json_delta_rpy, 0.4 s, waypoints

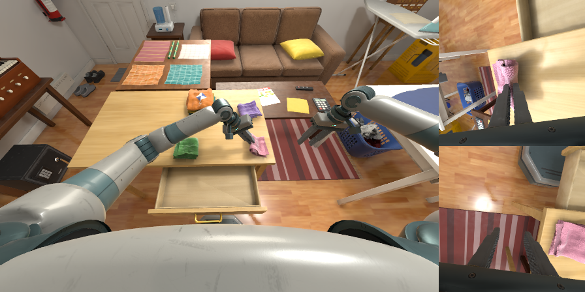R 517 -416 863, -1 18 -98, -1 98 18, 51. L 546 -162 831, 0 -58 -82, 0 82 -58, 8. Base. Head 0 57. Camera 125 -3 1444, 54 0 -84, 0 -100 0

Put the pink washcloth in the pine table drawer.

{"right": {"position": {"x": -0.1, "y": 0.2, "z": 0.1}, "rotation": {"roll": 0.1, "pitch": 0.0, "yaw": 0.0}}, "left": {"position": {"x": -21.0, "y": -0.8, "z": 61.4}, "rotation": {"roll": 2.6, "pitch": 0.0, "yaw": 0.0}, "grip": 0.04}, "base": {"forward": 0.1, "left": 0.0, "turn_left": 0.0}, "head": {"pan": 0.0, "tilt": -0.1}}
